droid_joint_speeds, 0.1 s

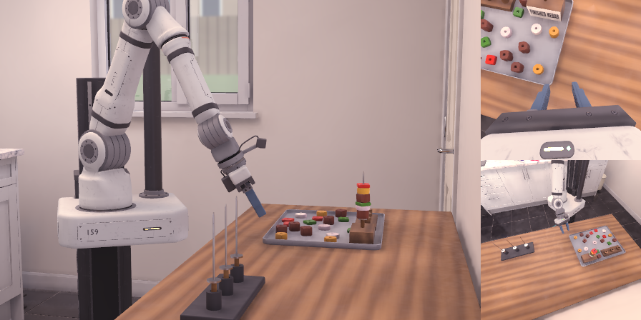R joints -43 18 133 73 19 73, 350 359 99, 7 48 -87, 99 -15 0, 44. Torso joints 510. Base. Camera 1973 -102 432, -96 25 -12, 25 97 0

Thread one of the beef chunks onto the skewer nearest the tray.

[-0.59, 0.12, 0.01, 0.66, -0.22, -0.31, 0.60, 0.000, 0.000, 0.000, 0.00]
